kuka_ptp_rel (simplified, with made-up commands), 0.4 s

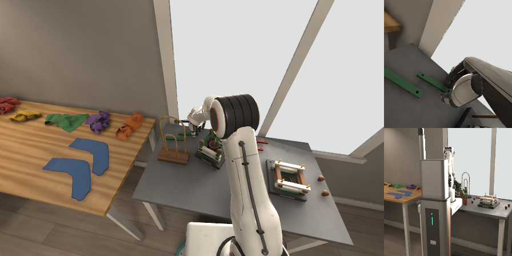R joints -16 41 94 -50 16 55, 750 180 29, -1 0 -100, 100 -1 -1, 25, tips 21 43 177, 30 90 178, 6 90 178, -18 90 173, -39 93 155. Torso joints 502. Base. Camera 24 161 791, 71 3 -70, 4 -100 0

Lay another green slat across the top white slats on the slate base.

PTP_REL {A1 -0.08, A2 0.66, A3 -0.08, A4 -1.77, A5 -0.40, A6 2.08}
GRIP(25.6)
